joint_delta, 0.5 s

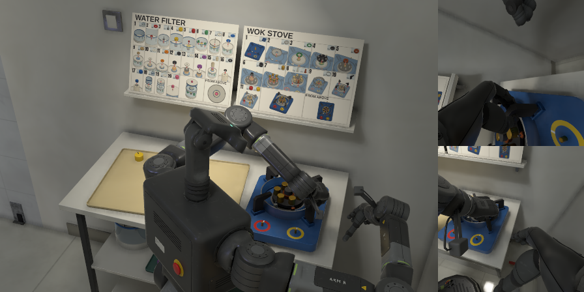R joints 81 52 -76 97 -76 60 -163, 478 -138 200, -35 36 -86, 83 55 -11, 96, tips 15 -12 123, 21 106 124, 4 106 125, -13 107 122, -28 104 102. L joints 100 14 -111 99 51 -87 75, 514 63 134, 8 46 -89, -99 14 -1, 9, tips 14 -35 124, 23 -59 125, 6 -59 125, -11 -43 56, -22 -42 51. Torso joints 298. Base. Camera -543 -887 1309, 48 68 -56, 82 -57 0

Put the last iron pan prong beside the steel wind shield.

L500506499508498499501491t501482493i499509496m499509496r500500500l500500500 B500500500
